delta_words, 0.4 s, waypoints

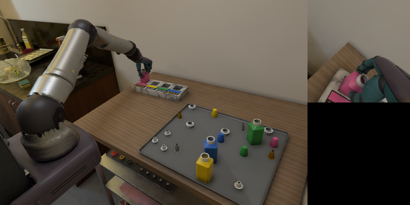R -117 541 1190, 1 100 2, 53 -3 85, 39, tips 16 19 124, 24 72 125, 7 72 125, -10 43 56, -22 41 51. Base. Camera 627, -6 53 85, 99 11 0

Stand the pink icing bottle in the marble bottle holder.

R down 3 cw 1 close 15t500511498i499494499m499494498r500499500l501499501 B500500500
